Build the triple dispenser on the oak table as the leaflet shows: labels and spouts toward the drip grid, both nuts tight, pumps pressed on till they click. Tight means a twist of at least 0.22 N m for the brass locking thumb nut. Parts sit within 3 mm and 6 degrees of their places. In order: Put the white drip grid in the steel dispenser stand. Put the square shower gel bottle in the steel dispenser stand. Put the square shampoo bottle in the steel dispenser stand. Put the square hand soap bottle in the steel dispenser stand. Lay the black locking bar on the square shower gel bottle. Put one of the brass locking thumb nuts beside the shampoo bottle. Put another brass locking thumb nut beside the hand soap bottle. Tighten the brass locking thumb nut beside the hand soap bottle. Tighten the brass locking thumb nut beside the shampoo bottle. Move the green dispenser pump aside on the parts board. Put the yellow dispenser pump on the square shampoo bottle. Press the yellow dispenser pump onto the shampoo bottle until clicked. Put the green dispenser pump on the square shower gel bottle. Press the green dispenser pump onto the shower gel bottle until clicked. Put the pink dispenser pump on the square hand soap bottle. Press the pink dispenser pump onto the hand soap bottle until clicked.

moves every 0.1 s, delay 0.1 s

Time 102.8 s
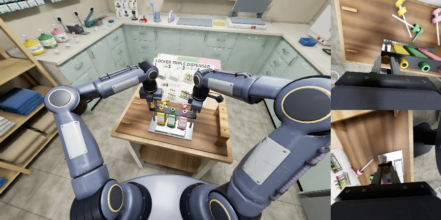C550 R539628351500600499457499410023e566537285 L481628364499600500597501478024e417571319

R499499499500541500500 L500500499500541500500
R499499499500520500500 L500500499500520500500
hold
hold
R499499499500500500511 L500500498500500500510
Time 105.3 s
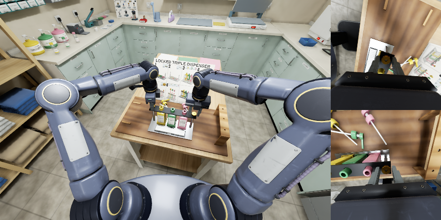C550 R539628351501600500600499498034e575540287 L481628364500600499479501598034e423560313

R500499499500448500500 L500499499500448500500
R500499499500447500500 L500499498500447500500e506492495
R500499499500447500500 L500499499500447500500
R500499499500448500500 L500500499500448500500
R500500499500447500500 L500499499501447500500
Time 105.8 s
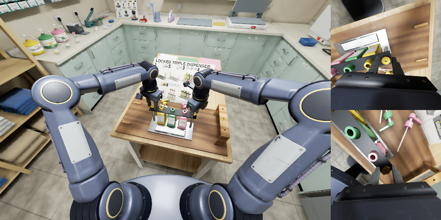C550 R539628351500600501565499576034e578542288 L481628364500600499412501547034e426555310

R500500499500447500500 L499499499500447500500e507493495
R499499499500448500500 L500499499500448500500
R499499499501448500500 L500499499500448500500
R500499499501448500500e511508505 L500499499500448500500
R500499499500447500500 L500499499500447500500
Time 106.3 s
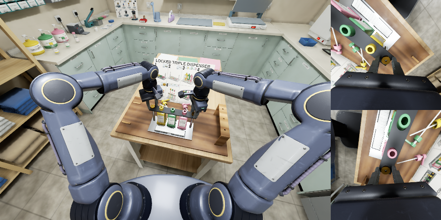C550 R539628351499600501463499593034e583545290 L481628364500600500418500443034e432550306

R500500499500448500500 L500499499500449500500
R500500499500448500500 L499499499501449500500e507495496
R500499498500448500500 L499499499501448500500
R499499499500452500500 L499500499500451500500
R499500499500469500500 L500500499500469500500
